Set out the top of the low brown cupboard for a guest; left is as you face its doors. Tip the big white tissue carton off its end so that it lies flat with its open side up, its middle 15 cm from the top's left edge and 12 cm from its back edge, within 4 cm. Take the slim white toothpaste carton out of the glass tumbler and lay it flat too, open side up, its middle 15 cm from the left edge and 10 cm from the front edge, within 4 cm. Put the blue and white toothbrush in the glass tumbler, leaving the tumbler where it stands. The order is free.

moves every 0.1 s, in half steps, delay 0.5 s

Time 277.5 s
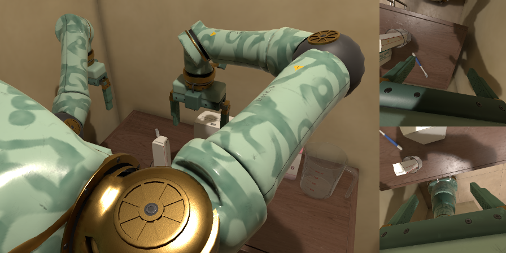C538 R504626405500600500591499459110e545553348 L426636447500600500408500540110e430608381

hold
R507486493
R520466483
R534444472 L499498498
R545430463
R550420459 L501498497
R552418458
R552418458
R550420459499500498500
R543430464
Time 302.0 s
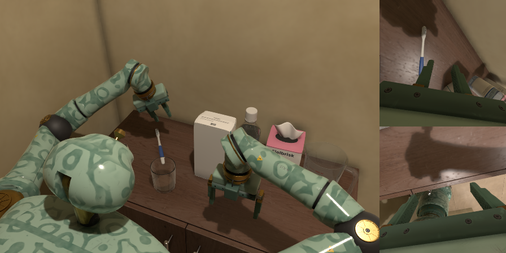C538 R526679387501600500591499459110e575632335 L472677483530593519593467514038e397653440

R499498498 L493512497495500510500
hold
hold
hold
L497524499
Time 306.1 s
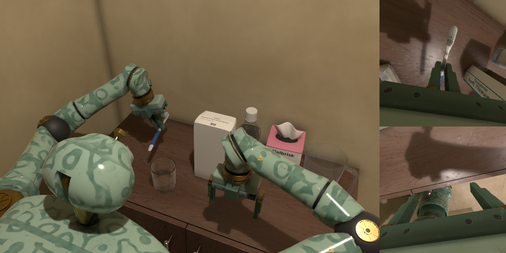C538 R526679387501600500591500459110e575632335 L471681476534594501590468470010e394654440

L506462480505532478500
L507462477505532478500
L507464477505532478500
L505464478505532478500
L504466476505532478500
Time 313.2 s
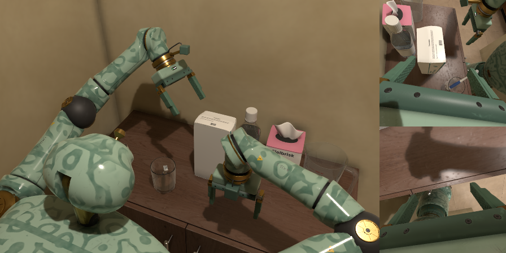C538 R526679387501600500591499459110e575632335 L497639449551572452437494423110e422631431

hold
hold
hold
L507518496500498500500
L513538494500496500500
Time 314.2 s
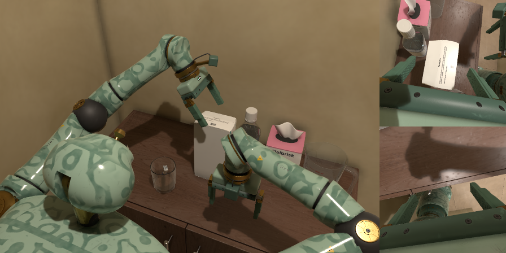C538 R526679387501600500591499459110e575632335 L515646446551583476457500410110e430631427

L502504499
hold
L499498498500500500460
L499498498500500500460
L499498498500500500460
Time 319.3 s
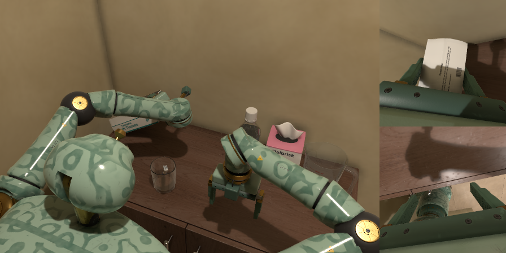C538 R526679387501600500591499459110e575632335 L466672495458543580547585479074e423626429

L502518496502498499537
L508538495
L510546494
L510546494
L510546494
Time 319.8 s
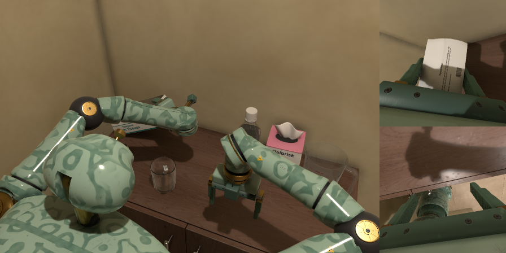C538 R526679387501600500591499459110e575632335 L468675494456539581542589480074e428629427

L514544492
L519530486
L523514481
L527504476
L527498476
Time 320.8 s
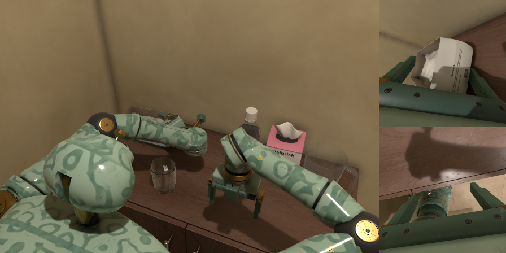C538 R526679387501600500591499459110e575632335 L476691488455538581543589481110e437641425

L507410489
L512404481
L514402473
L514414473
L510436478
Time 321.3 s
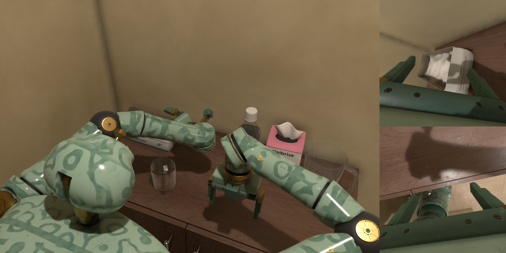C538 R526679387501600500591499459110e575632335 L482681484455539581543588481110e441636421

L505466490
hold
L499498498
hold
hold
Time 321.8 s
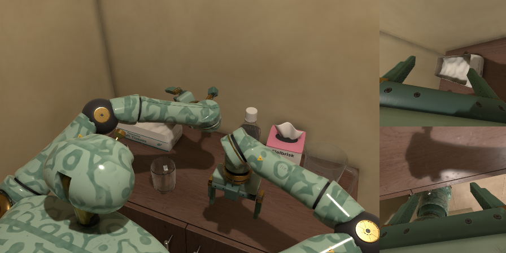C538 R526679387501600500591499459110e575632335 L485658479455539581543588481110e441622415

hold
hold
hold
hold
hold
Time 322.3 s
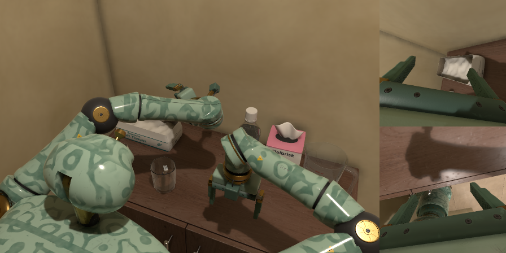C538 R526679387501600500591499459110e575632335 L485655478455539581543588481110e442620413

hold
hold
hold
hold
hold
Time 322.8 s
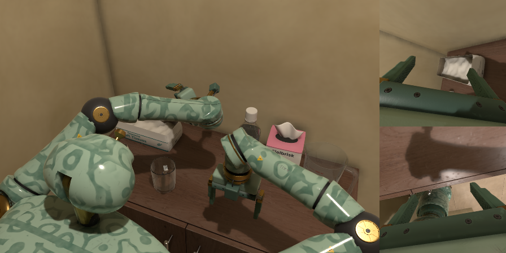C538 R526679387501600500591499459110e575632335 L485655478455539581543588481110e442620413

hold
hold
hold
hold
hold
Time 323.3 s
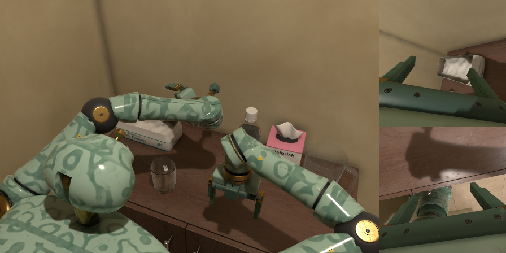C538 R526679387501600500591499459110e575632335 L485655478455539581543588481110e442620413

done
